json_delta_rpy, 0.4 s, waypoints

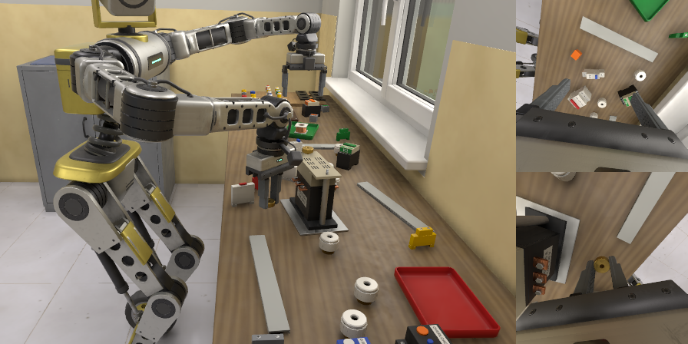R 437 -233 73, 0 0 -100, -63 -78 0, 26. L 505 249 225, 0 0 -100, 95 31 0, 110. Base. Camera 480 -1080 502, -8 92 -39, 99 10 3

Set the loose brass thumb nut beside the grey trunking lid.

{"right": {"position": {"x": -4.0, "y": -0.2, "z": -53.5}, "rotation": {"roll": 0.0, "pitch": -0.3, "yaw": -16.9}, "grip": 0.00}, "left": {"position": {"x": 0.1, "y": 0.0, "z": -0.2}, "rotation": {"roll": -0.2, "pitch": 0.0, "yaw": 0.3}}}
